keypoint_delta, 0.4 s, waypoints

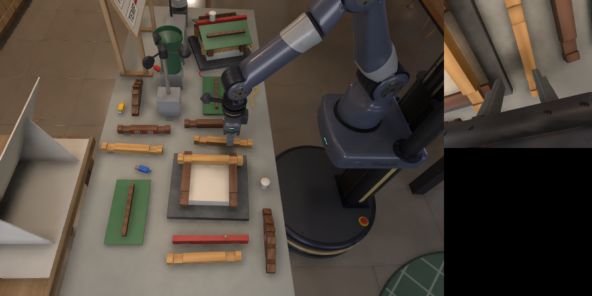R 65 757 571, 0 100 0, 5 0 100, 47. Base. Camera 839, 4 82 57, 100 -5 0

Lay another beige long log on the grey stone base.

R508522522501501502503500502
